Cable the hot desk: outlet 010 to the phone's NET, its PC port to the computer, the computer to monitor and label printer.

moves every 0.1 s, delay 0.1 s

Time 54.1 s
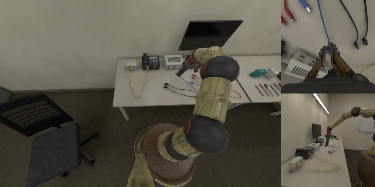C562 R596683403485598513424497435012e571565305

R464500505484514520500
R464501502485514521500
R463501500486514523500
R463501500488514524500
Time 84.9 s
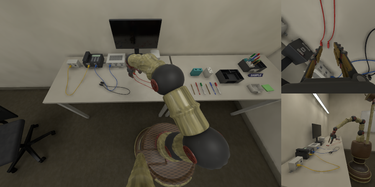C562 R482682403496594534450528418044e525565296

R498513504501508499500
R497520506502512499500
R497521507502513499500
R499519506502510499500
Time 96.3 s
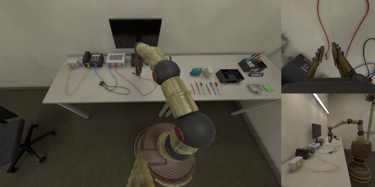C562 R499683407499600500448500415030e528576312

hold
hold
R500505498500500500486
R500512497
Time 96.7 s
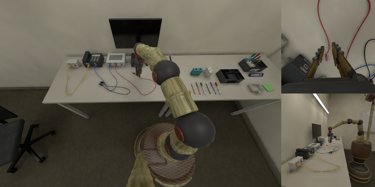C562 R499684406500600500448500414030e528576312

R500520497
R499521497
R499519497
R500514498
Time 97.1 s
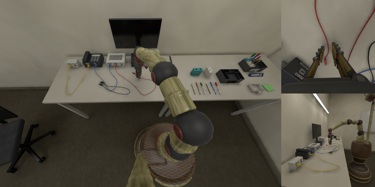C562 R498692405500600500448500414025e527579313

R501508499
R501505499
hold
hold
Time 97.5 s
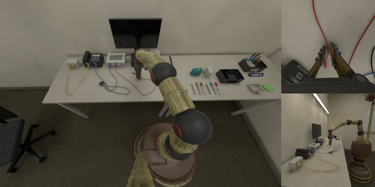C562 R498696405500600500448500414016e527581314

R501498500500500500484
hold
hold
hold
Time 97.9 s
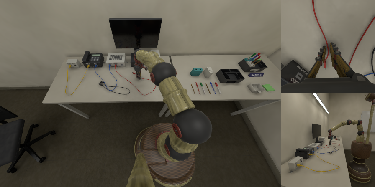C562 R498696406500600500448500414016e527581315

hold
hold
hold
hold
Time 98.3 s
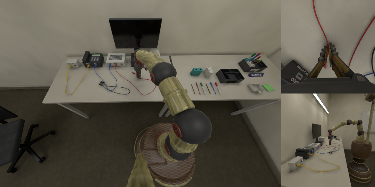C562 R498696406500600500448500414003e527581315

hold
hold
hold
hold
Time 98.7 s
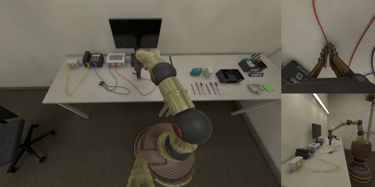C562 R498696406500600500448500414002e527581315

R507496499501501501500
R514494499501503501500
R522494498500504500500
R527496498499505500500
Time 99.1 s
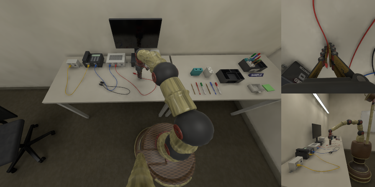C562 R502695405499600501446500416002e528580314

R531498498500505500500
R533499498500505500500
R533499497500505499500
R533498497500506499500
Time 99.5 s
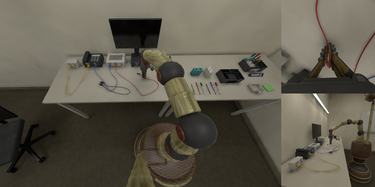C562 R514695405499600500441500419002e533578313

R533498497500506499500
R533498497500505500500
R529499498500505500500
R525499499500504500500
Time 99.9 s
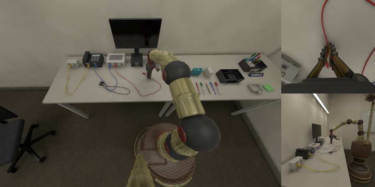C562 R526695404500600500435500424002e539576312

R518500499500503499500
R512499499500502500511
R507499498
hold
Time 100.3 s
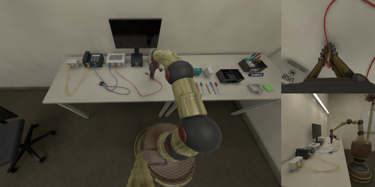C562 R533695404499600500432500427002e542576311

R501499499
hold
hold
hold
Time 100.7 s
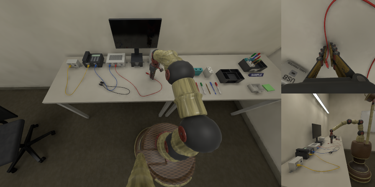C562 R533696404500600500432500427013e542576312

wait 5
R501499499
hold
hold
hold
R500487499
R500475499500500500530
R501463499
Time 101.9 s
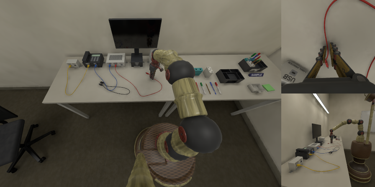C562 R533693404500600500432500427013e542575311

R501461499
R501467500
R501477499
R501488499
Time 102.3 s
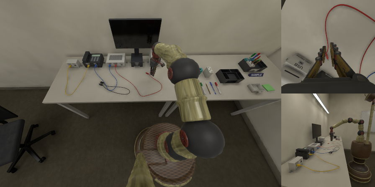C562 R533680404500600500432500427019e542569308

hold
hold
hold
hold
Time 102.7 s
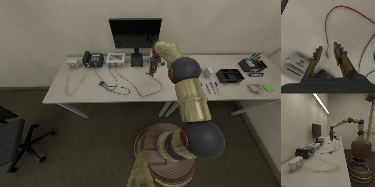C562 R533678404500600500432500427043e542568307

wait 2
R489498496501499500500
R475498492503497500500
R459497488504496499500
R450496485505495499500
R443496484505494500500
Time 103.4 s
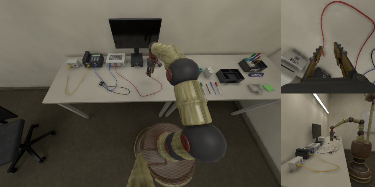C562 R524678402500600503434502425043e539567304

R441497483505494500500
R439497484505494500500
R439497483505494500500
R439496483505493501500
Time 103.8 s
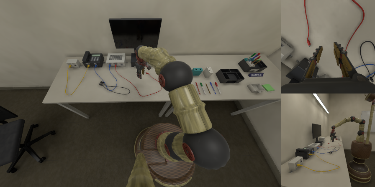C562 R500677396501599510440509420044e531564298

R439496483505493501500
R439496484506493501500
R439497483506494501500
R440497483505494501500
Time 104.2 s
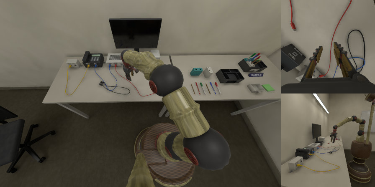C562 R475677390500598518448515416044e522564294

R440496483505493501500
R439496484505493502500
R439496483505493502500
R439496483505493502500
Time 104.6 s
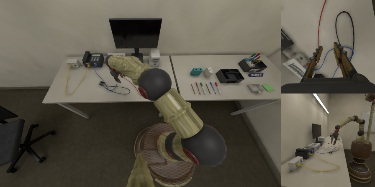C562 R451676383498597525456522413043e513565291

R439496483506493501500
R439497483506493502500
R440497484505493502500
R448501487505494502500
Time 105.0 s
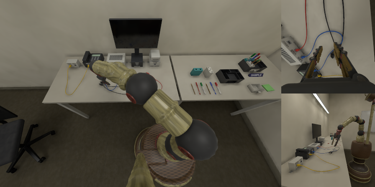C562 R425675377495595532464528411043e502569289

R457505492504495502500
R474511498503496501500
R488512503
R498508503
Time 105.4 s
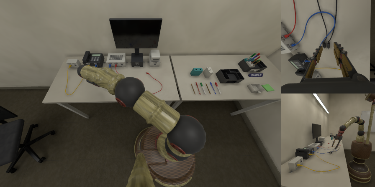C562 R408678374491593537470533410044e493574289

R501501501
hold
hold
hold
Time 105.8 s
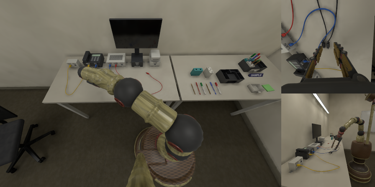C562 R407680375491592537470533410043e492576290

R499505503500503500483
R498512506501506500500
R497520508501509500500
R497521508502509500500
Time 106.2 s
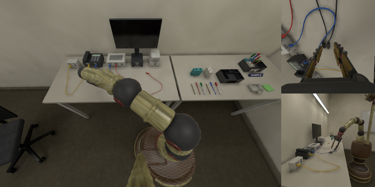C562 R406683376492592537467533412043e489578291

R498518507502507500500
R499514506
R500508504
R501504502500500500494
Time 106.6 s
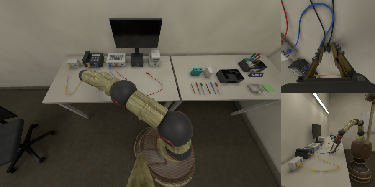C562 R405691379496592540459535416028e486584294

R501500501
hold
R502498500
R502498499500500500478
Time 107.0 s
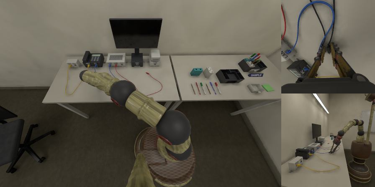C562 R405693380496592539459535416022e485586295

hold
hold
hold
hold
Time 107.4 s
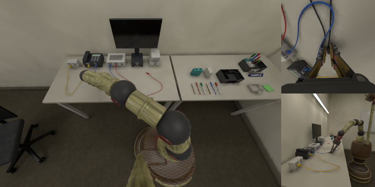C562 R405693380496592539459535416012e485586295

hold
hold
hold
hold
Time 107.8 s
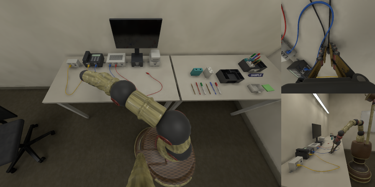C562 R405693380496592539459535416010e485586295

R501490499
R502482499500501501500
R505473500496504502500
R510472500491507504500
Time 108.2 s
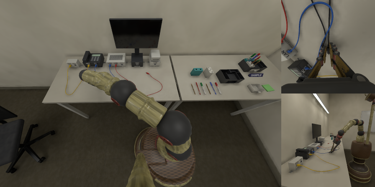C562 R405690380496592540458535416010e486584294

R519474502486511507500
R528479503482514509500
R535486504480516511500
R536492504480517513500
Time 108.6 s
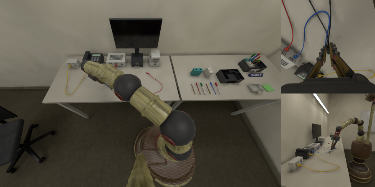C562 R412681381493597525445517418010e492578298

R537498506481517514500
R537499508482516515500
R535500512483516516500
R533500517484516517500
